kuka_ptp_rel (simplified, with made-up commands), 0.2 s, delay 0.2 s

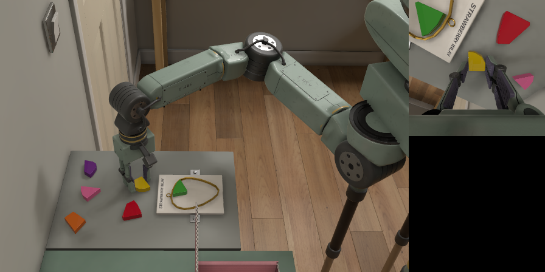R joints 72 100 -87 97 -80 92 -85, 709 -201 27, 0 0 -100, 93 36 0, 37. Torso joints 576. Base. Camera 763 620 942, -19 -70 -69, -97 24 2

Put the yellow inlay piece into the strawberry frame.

PTP_REL {A1 -0.03, A2 0.18, A3 0.21, A4 -0.13, A5 0.22, A6 0.21, A7 -0.04}
GRIP(30.3)
